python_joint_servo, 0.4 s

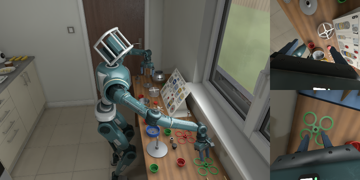R joints 75 51 -91 46 -107 65 -116, 573 -567 59, 15 -31 -94, -89 -46 1, 42. L joints 92 75 -80 126 -83 99 -78, 349 303 233, 0 1 -100, 77 -64 -1, 110. Torso joints 411. Base. Camera 74 -1292 1057, 8 85 -53, 99 -11 -3
right.servo_j([1.315, 0.884, -1.585, 0.796, -1.869, 1.140, -2.025])
right.gripper.move(0.042)
left.servo_j([1.601, 1.301, -1.404, 2.199, -1.451, 1.731, -1.354])
left.gripper.move(0.110)
torso.move(0.411)
base.move(0.000, 0.000, 0.000)

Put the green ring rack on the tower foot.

right.servo_j([1.278, 0.826, -1.571, 0.653, -1.840, 1.090, -2.105])
left.servo_j([1.601, 1.300, -1.404, 2.198, -1.451, 1.731, -1.354])
